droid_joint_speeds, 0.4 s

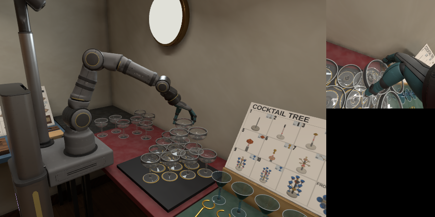R joints -4 15 -42 104 23 29 -17, 478 -249 1057, 0 0 -100, 85 -53 0, 76, tips 13 -7 104, 18 81 105, 4 82 105. Torso joints 581. Base. Camera -242 -945 1447, 61 73 -31, 77 -64 2

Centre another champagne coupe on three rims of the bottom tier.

[0.08, 0.05, 0.05, 0.03, 0.08, -0.04, -0.09, 0.22, -0.001, -0.085, 0.000, 0.003, 0.056, 0.004, -0.002, 0.034, 0.003, 0.000, 0.000, 0.000, 0.000]
